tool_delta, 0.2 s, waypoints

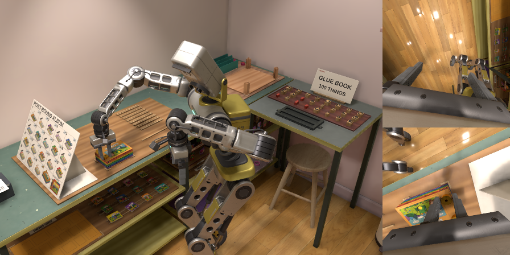R -425 1105 1495, 0 100 0, -82 1 -57, 30. L -54 856 1065, 0 100 0, -25 0 97, 110. Base. Camera 1185, -1 54 84, 100 1 0

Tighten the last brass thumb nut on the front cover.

R500500500500500500500 L500500500 B500500500
